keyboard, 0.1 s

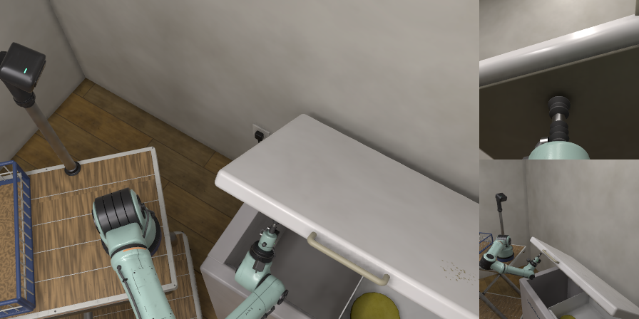R 48 1432 557, 37 -73 58, 85 2 -52, 0. Camera 2568, -3 89 46, 100 4 0

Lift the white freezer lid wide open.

> d3 r6 w5
